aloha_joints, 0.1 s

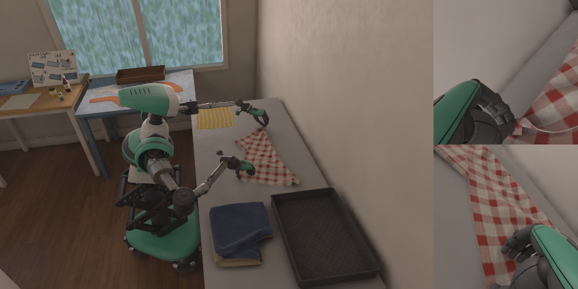R joints 86 69 -78 121 64 -51 28, 531 -174 19, 6 4 -100, 87 49 7, 47, tips 15 16 125, 21 78 125, 4 78 125, -13 78 122, -28 80 109. L joints 72 43 -47 65 94 -37 -37, 756 248 38, 39 -25 -89, -74 49 -46, 0, tips 15 -42 123, 20 -57 125, 4 -56 125, -13 -50 122, -28 -52 109. Torso joints 148. Base. Camera 302 -1324 1173, 6 78 -62, 99 -13 -6
[1.248, 0.746, -0.826, 1.137, 1.633, -0.653, -0.651, 0.00, 0.015, -0.042, 0.123, 0.020, -0.057, 0.125, 0.004, -0.056, 0.125, -0.013, -0.050, 0.122, -0.028, -0.052, 0.109, 1.497, 1.207, -1.355, 2.111, 1.119, -0.890, 0.491, 0.49, 0.015, 0.016, 0.125, 0.021, 0.078, 0.125, 0.004, 0.078, 0.125, -0.013, 0.078, 0.122, -0.028, 0.080, 0.109, 0.148, 0.000, 0.000, 0.000]

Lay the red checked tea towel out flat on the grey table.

[1.249, 0.744, -0.826, 1.134, 1.633, -0.654, -0.653, 0.00, 0.019, -0.067, 0.111, 0.020, -0.040, 0.119, 0.005, -0.048, 0.121, -0.013, -0.050, 0.122, -0.028, -0.052, 0.109, 1.490, 1.205, -1.359, 2.107, 1.110, -0.882, 0.492, 0.49, 0.015, 0.016, 0.125, 0.021, 0.078, 0.125, 0.004, 0.078, 0.125, -0.013, 0.078, 0.122, -0.028, 0.081, 0.109, 0.148, 0.000, 0.000, 0.000]
